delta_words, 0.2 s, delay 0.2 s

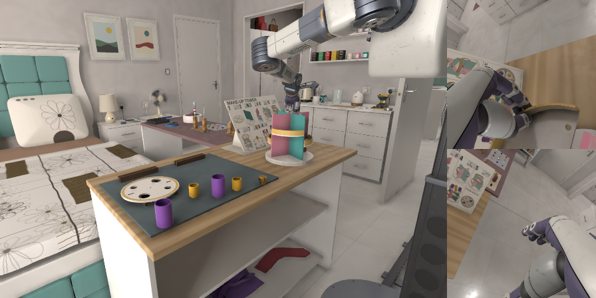R 727 -140 1245, 0 100 0, -52 0 86, 96, tips 15 -12 123, 21 106 124, 4 106 125, -13 107 122, -28 104 102. L 359 232 1271, -2 100 -2, -37 -2 -93, 0, tips 15 -42 124, 23 -54 125, 6 -54 125, -10 -43 56, -22 -41 51. Base. Camera 403, -1 29 96, 100 3 0

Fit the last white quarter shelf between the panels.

R right 1 away 1 L left 5 down 3 near 13 tipaway 0 open 1t502482493i498510496m499508496r500501500l501501501 B500500500
